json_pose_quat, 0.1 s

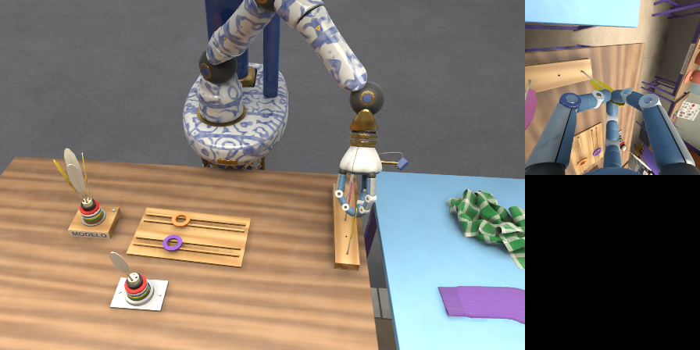R 520 380 181, 58 -1 -82, 69 -53 49, 1, tips 0 -10 144, 6 2 143, -8 4 144. Base. Camera 1155 207 885, -72 -5 -69, -7 100 1
{"arm": {"position": [0.520, 0.380, 0.181], "rotation": [0.150, 0.833, 0.463, 0.262], "gripper": 0.001, "thumb": [0.000, -0.010, 0.144], "index": [0.006, 0.002, 0.143], "middle": [-0.008, 0.004, 0.144]}, "base": [0.000, 0.000, 0.000]}

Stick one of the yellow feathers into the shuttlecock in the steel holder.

{"arm": {"position": [0.527, 0.357, 0.201], "gripper": 0.000, "thumb": [0.000, -0.007, 0.142], "index": [0.000, 0.001, 0.140], "middle": [-0.001, 0.000, 0.139]}}
